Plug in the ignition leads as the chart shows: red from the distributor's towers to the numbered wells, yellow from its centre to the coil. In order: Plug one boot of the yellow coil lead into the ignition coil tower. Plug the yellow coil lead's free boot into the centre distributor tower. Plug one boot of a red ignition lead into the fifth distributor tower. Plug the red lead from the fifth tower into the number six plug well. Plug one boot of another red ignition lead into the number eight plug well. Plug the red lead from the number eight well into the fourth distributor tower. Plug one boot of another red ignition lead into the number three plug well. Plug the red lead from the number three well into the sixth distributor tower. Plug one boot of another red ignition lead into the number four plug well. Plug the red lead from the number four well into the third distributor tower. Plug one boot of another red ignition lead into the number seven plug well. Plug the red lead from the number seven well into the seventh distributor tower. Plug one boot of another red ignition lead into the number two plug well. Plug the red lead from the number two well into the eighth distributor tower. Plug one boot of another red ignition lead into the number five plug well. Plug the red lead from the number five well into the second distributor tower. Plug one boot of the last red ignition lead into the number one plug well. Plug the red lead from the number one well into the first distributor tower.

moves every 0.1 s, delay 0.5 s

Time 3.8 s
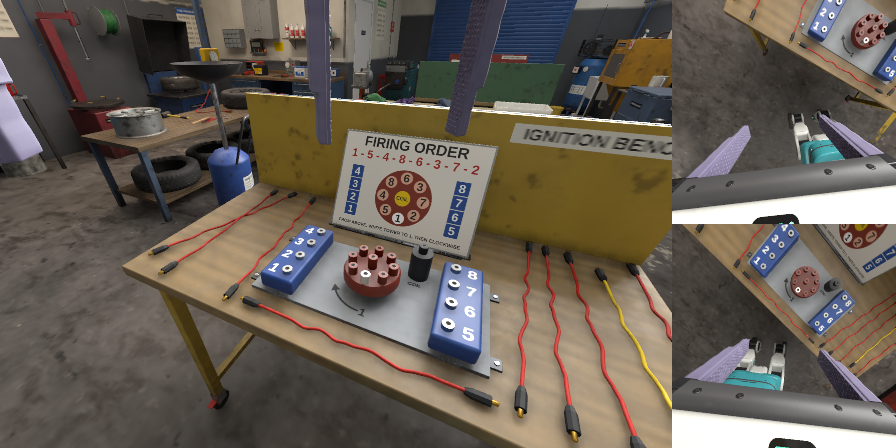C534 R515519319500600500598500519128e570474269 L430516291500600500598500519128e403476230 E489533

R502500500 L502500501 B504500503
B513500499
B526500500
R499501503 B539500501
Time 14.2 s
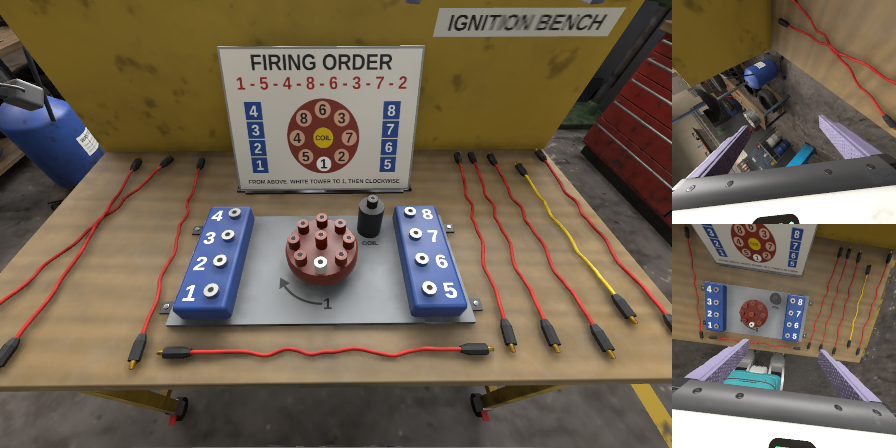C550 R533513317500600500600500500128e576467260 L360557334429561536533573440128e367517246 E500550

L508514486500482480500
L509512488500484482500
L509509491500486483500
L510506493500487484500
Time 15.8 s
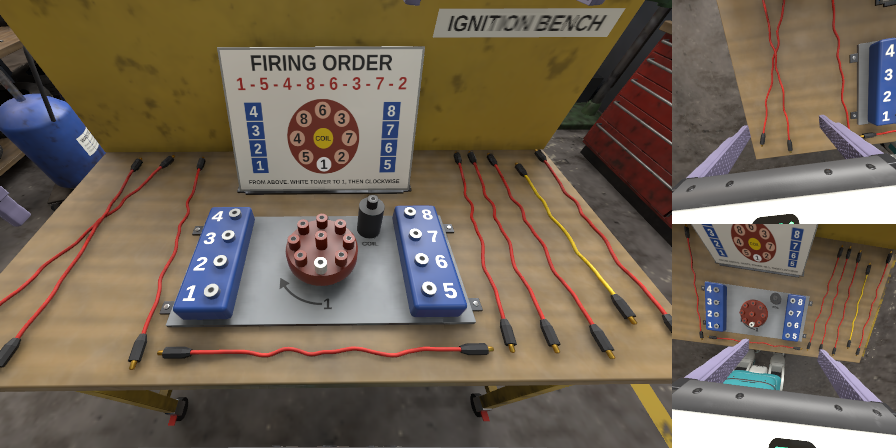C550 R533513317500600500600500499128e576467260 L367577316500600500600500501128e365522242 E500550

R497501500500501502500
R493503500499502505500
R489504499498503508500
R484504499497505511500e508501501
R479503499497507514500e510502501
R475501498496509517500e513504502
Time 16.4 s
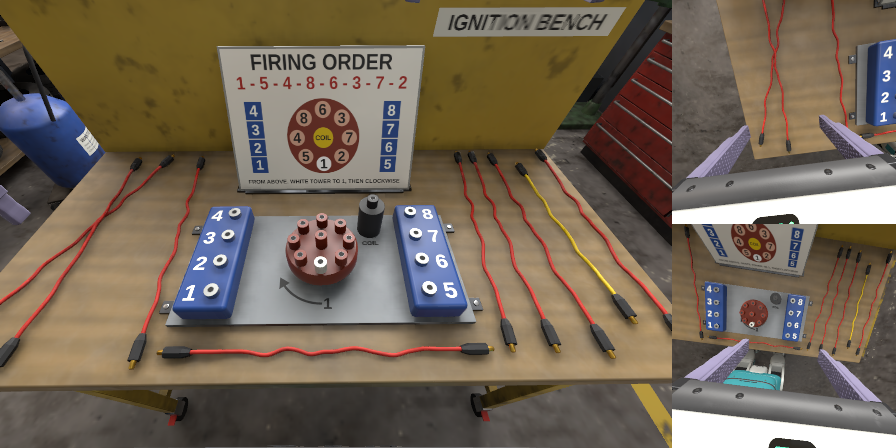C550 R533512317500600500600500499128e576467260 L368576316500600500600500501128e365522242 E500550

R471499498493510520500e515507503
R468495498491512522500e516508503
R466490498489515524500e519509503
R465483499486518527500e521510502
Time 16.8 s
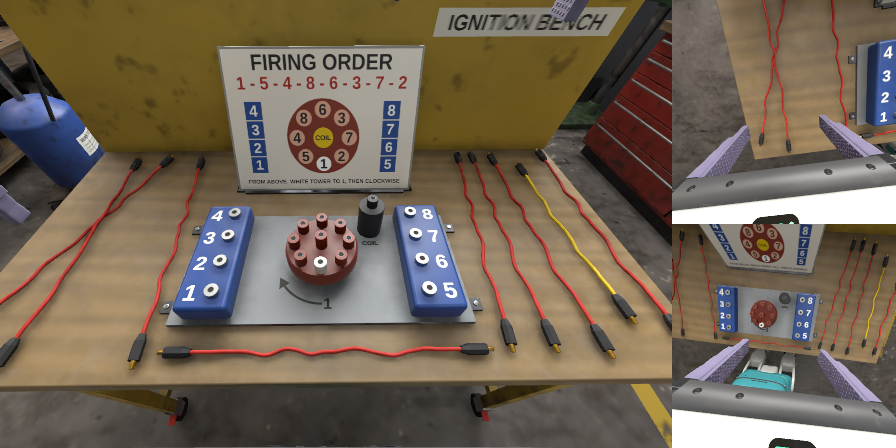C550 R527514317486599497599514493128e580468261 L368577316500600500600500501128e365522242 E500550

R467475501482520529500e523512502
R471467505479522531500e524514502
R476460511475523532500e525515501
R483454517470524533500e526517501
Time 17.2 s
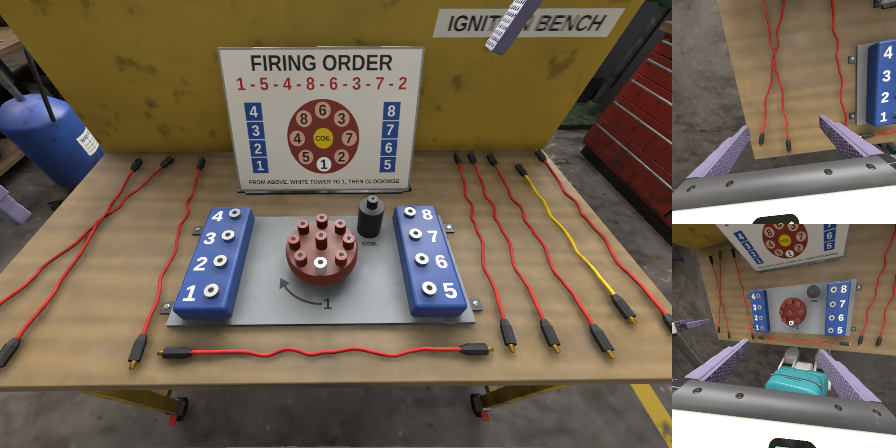C550 R514513316456589492587541474128e587472262 L367577316500600500600500501128e365522242 E500550

R494451525465525534500e527519500
R507451534460525535500e527520499
R520455543456525536500e527522497
R533463550452524536500e527523496
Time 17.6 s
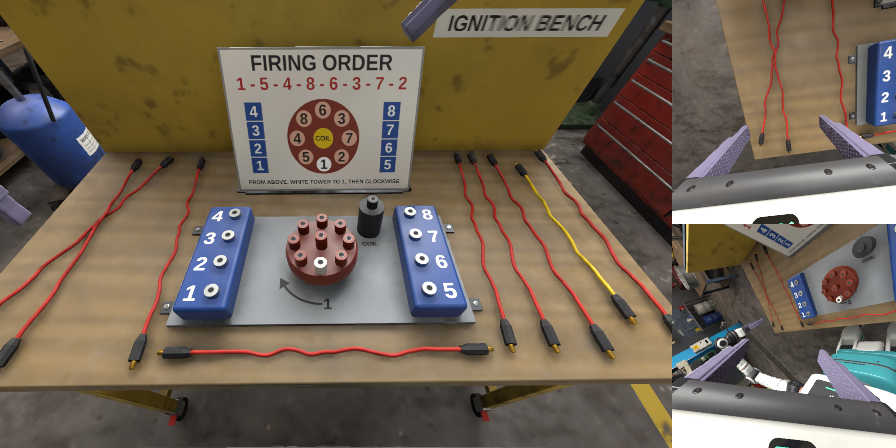C550 R501503317424564490556558442128e594475262 L367577316500600500600500501128e365522242 E500550

R545477556448522537500e527525495
R555493559445520538500e526526494
R562514559442519538500e525528492
R566535555440517539500e524528490
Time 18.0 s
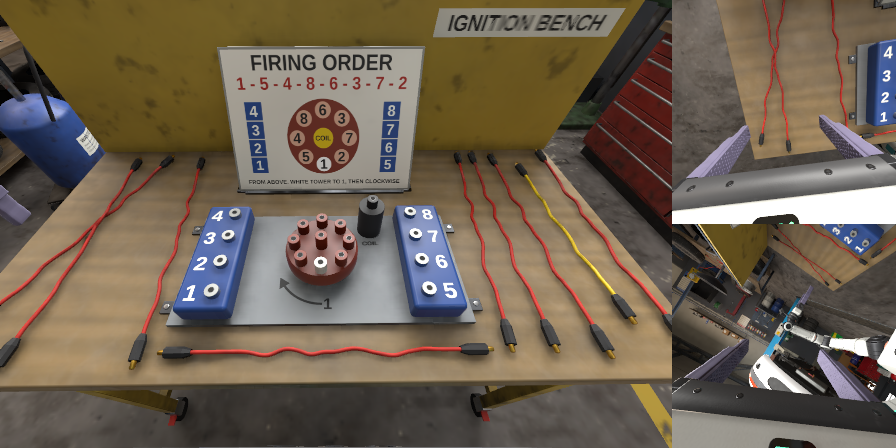C550 R498483328401516504501531405128e605483262 L368577316500600500600500501128e365522242 E500550

R566559547438516540500e523527487
R563585539435517540500e520525487
R559604529435519537500e515521490
R558611519439522531500e509514493
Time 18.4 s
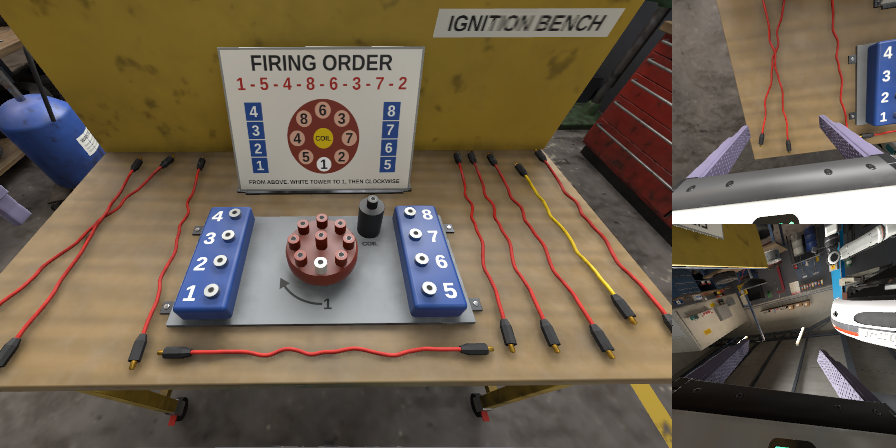C550 R520473354414477547476437426128e619496259 L367577316500600500600500501128e365522242 E500550

R565602512447527523500e505508496
R567586503456528514500
R567566496465527508500
R563550489471525504500e502504499
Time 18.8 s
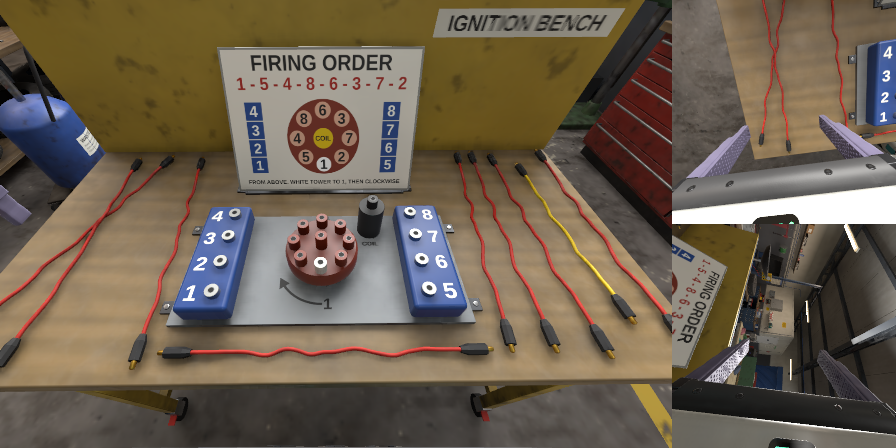C550 R548504373441497581522403513128e627507254 L367577316500600500600500501128e365522242 E500550

R558540482473523503500e502505499
R553535476475521502500e501505501
R547530471477520502500e502505499
R542526467478519502500e502504499
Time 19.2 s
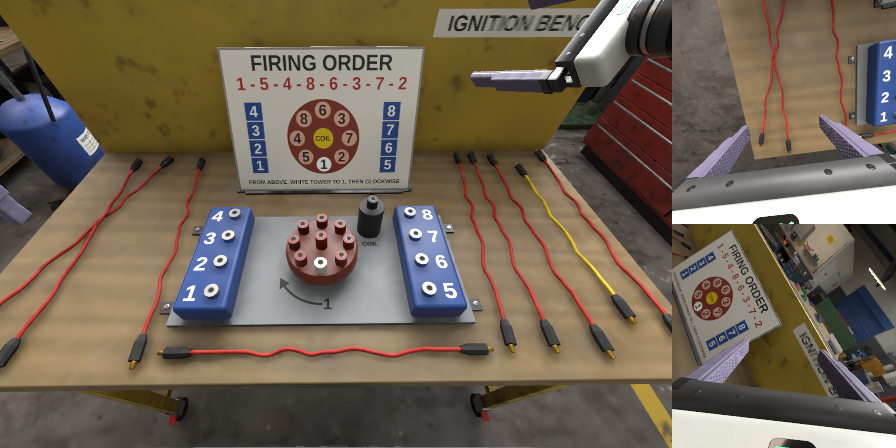C550 R572541377465541584560441554128e629510252 L367577316500600500600500501128e365522242 E500550

R537523464478518503500e501504500
R532519463479517503500e501504500
R528515462481515502500e501503500
R523511463482514502500e501503499
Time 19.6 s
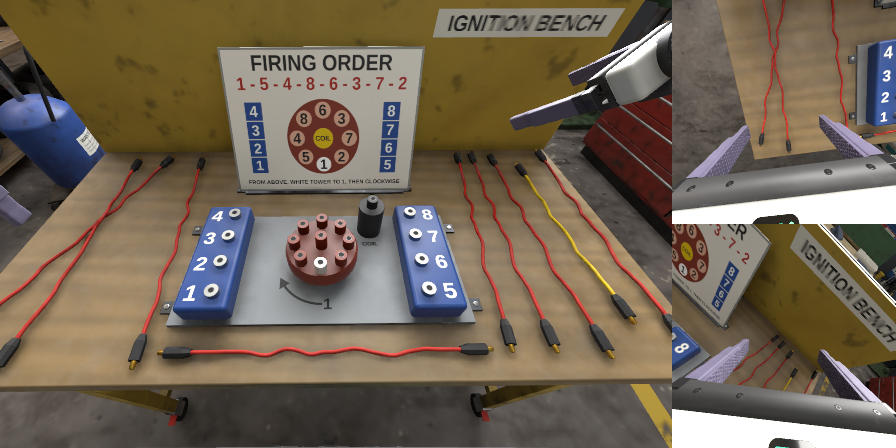C550 R598561369488572569582468548128e630512252 L367577316500600500600500501128e365522242 E500550

R519508465484512502500e501503500
R516506467485511502500e501503500
R513504470486510501500e500502501
R510503473488508501500
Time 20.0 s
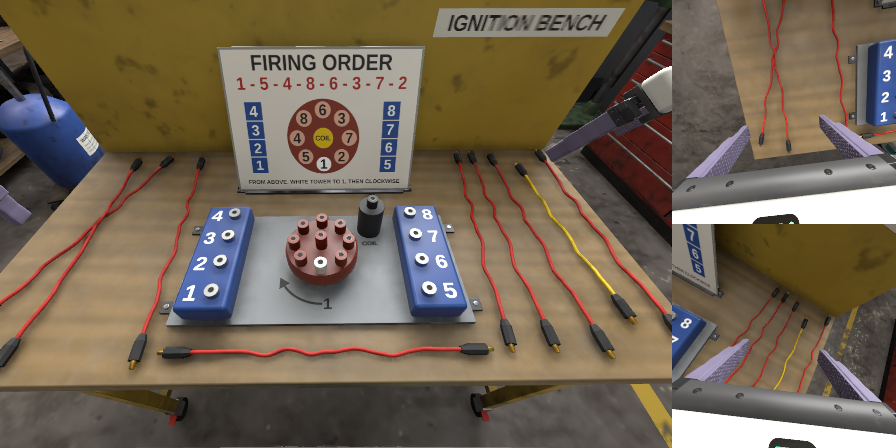C550 R616573351500592540595488528128e631515250 L367577316500600500600500501128e365522242 E500550

R508501477490506501500
R506500481492505501500
R504500486494505501500
R503500490495503501500
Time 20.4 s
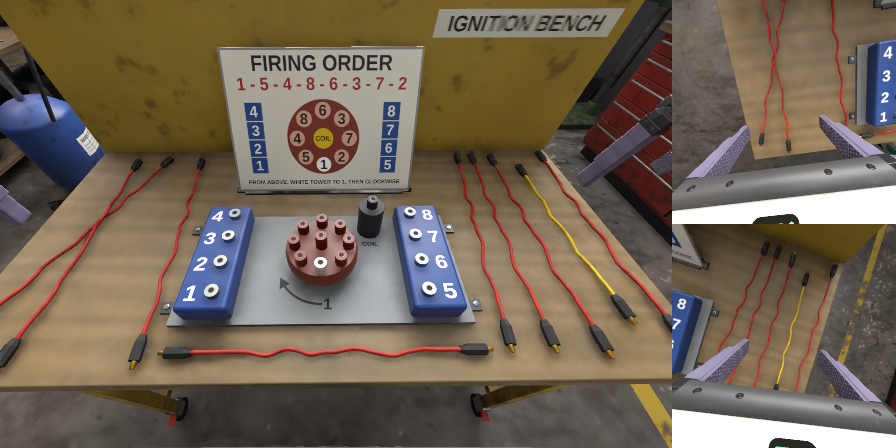C550 R623576336501598517599497512128e632517250 L368577316500600500600500501128e365522242 E500550

R502500494497501500500
hold
hold
hold
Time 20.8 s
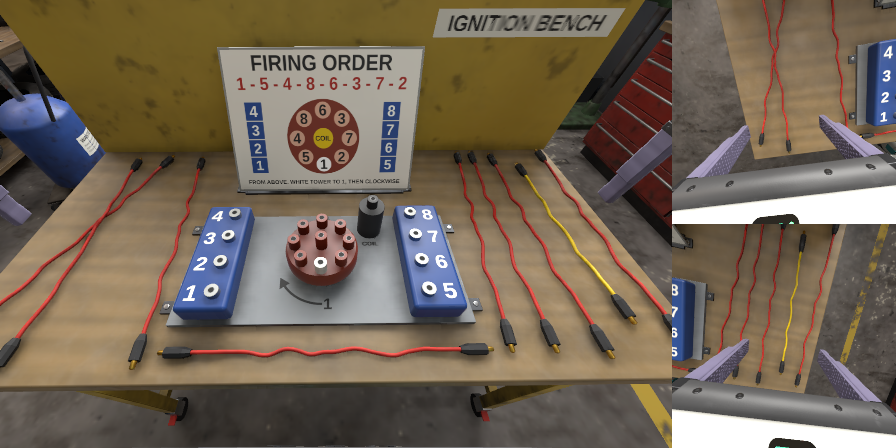C550 R626577327501600505600499504128e632517249 L367577316500600500600500501128e365522242 E500550

R500502497497500500483 L500503495496500500475
R501506493492500500460 L500506489491501500460
R502512486486499500460 L500512479485501500460
R503517480481499500460 L501517470479501500460
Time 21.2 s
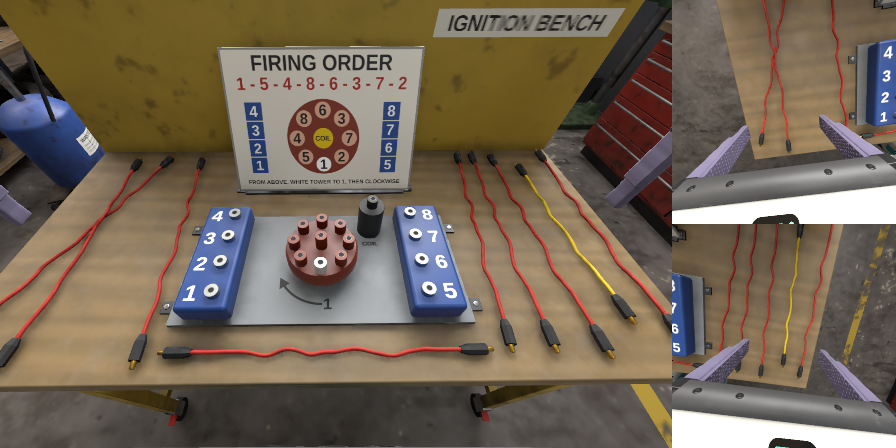C550 R627577324500600500600500501128e632517249 L367577316500600500600500501128e365522242 E500550

R505522474476499499460 L501522463473501500460
R505525471473498499460 L500524459470502500460
R504528474476498499465 L500527462472502501479
R503529478481499499500 L500528468477501501500
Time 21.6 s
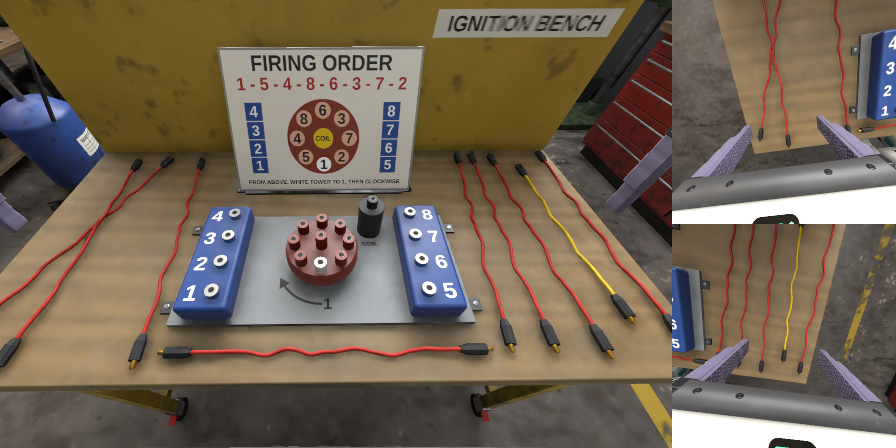C550 R627579321500599489600500501113e631516253 L367579311500599488600500500098e366520245 E500550

R502528484487499499500 L500528476484501500500
R502525490493499500500 L500527485491501500500
R501519495497500500500 L500521492
R500512498 L500513497
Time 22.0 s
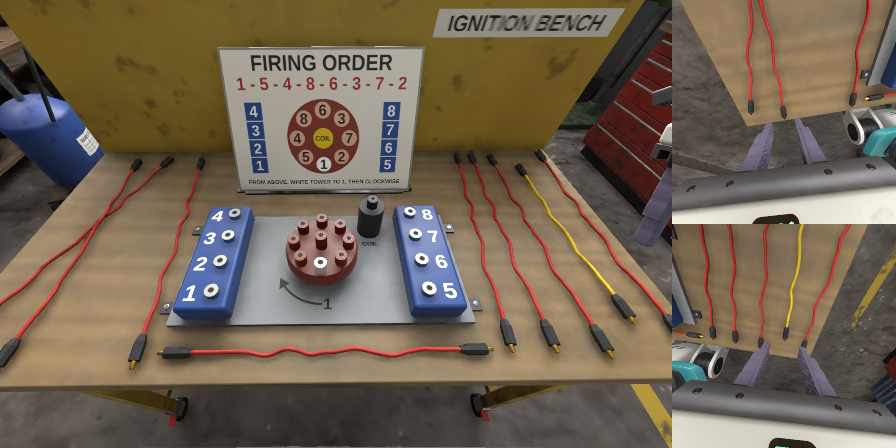C550 R629590309502589454600500504038e624519266 L368590294498586449600500497038e370520255 E500550

R500506500 L500506499
hold
hold
hold
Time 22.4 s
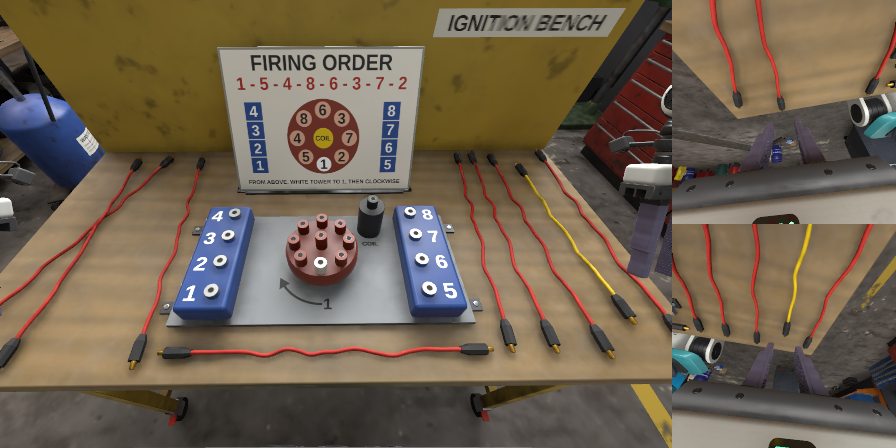C550 R630600304502582442600501505038e622524271 L368600287497576435600500496038e372524260 E500550

R500504498
R500510496
R501518494501500500500e502501498
R502524493e503505497
R501526492e505512494
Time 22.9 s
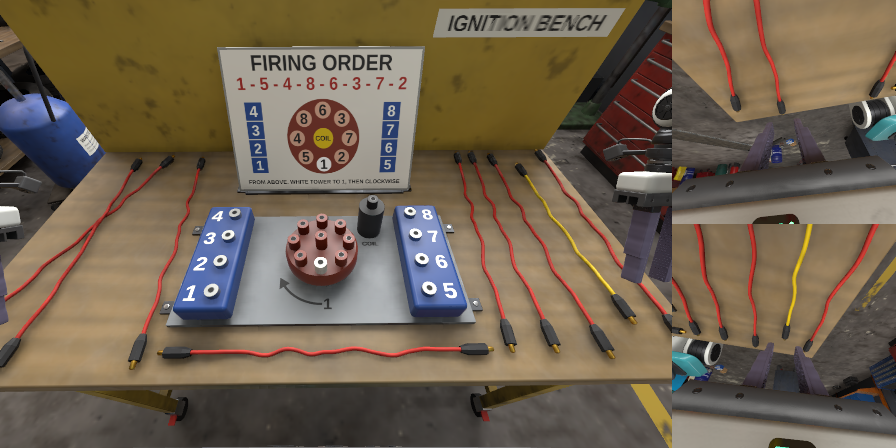C550 R630602304502581442600500504038e622526271 L368603287497576435600500496038e371525260 E500550

R501526491e505514495
R501520493e503509496
R501512496e502506498
R500505499 Le499503500
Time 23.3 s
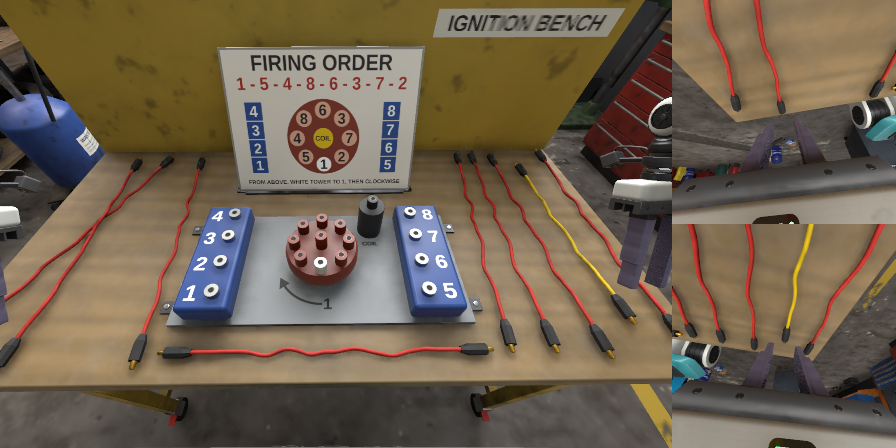C550 R630607302502582442600500504038e622526271 L368603287497576436600500496038e371525260 E500550

R500502500
hold
R500500500501500500462
hold
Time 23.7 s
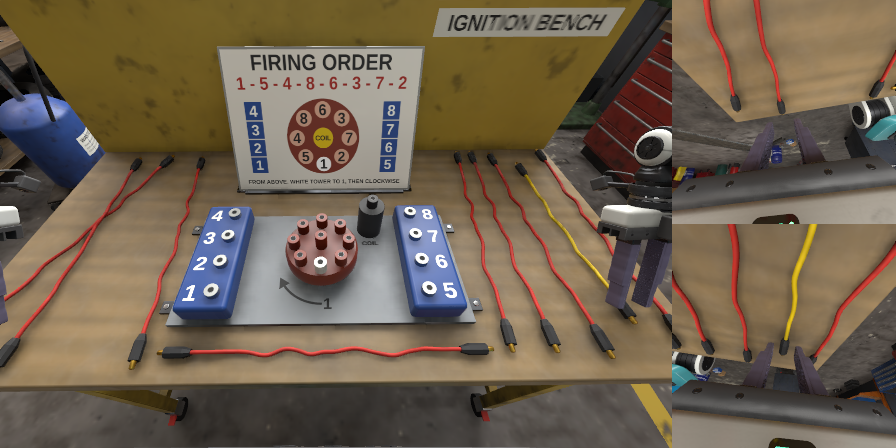C550 R631618299502582443600500504038e624532269 L368602287497576436600500496038e371525260 E500550

hold
hold
hold
hold
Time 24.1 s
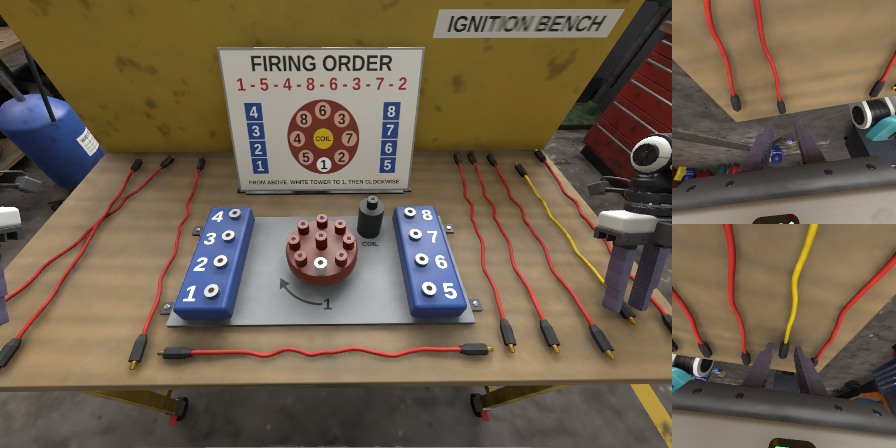C550 R631619299502582443600500504038e624532269 L368603287497576435600500496038e371526259 E500550

hold
hold
hold
hold
